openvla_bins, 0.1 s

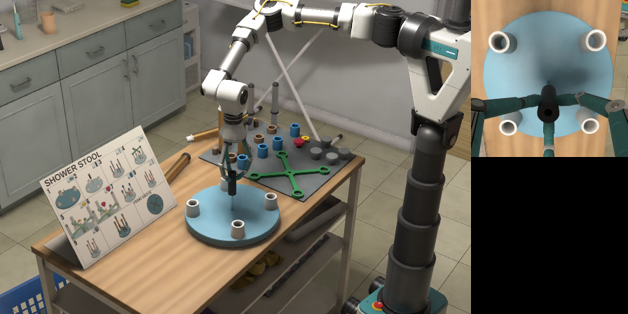R -10 63 2162, -1 86 51, 38 48 -79, 20, tips 0 -18 198, 14 7 198, -15 7 198. Base. Camera 1383, 0 -84 -54

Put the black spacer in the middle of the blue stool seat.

128 137 134 128 128 128 31 128 127 128 128 128 128 128 128 128 128 128 128
